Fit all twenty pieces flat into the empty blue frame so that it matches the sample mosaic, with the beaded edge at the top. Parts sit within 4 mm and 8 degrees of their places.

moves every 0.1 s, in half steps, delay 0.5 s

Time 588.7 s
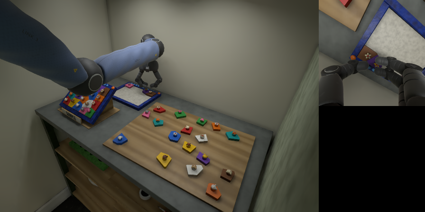C532 R488625498498600501402498520014t500481659i515517660m485517660e438561383

R572496425498584499500
R574496426498586501500
R574496426499586498500
R572498425498584499500
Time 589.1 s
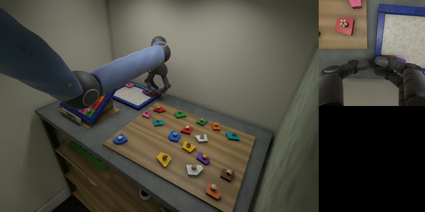C532 R503625483498600501431498572014t500481659i515517660m485517660e438569374

R572496425498584499500
R572496425499584498500
R572496427499584498500
R572496425498584499500
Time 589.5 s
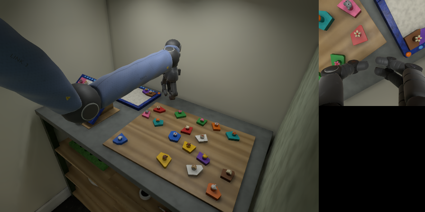C532 R520625467498600501488499599014t500481659i515517660m485517660e442573364

R572496427498584501500
R572496427499584498500
R572498425499584498500
R572496425498584499500
